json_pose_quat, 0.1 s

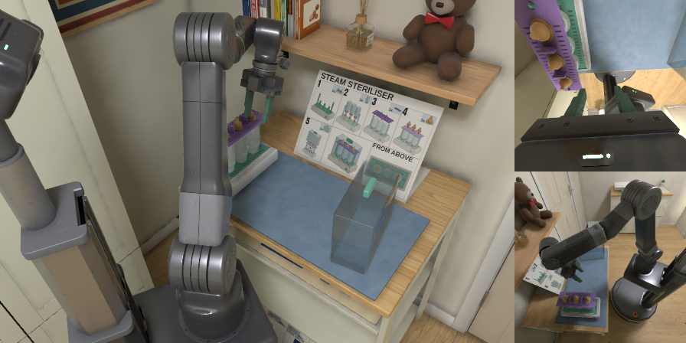R 344 396 1043, -31 -18 -94, 50 -87 0, 52. Base. Camera -7 -545 1698, 26 71 -65, 92 -38 -6
{"arm": {"position": [0.344, 0.396, 1.043], "rotation": [0.046, 0.950, 0.255, -0.174], "gripper": 0.052}, "base": [0.000, 0.000, 0.000]}

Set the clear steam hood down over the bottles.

{"arm": {"position": [0.369, 0.350, 1.042], "rotation": [0.044, 0.951, 0.268, -0.150]}}
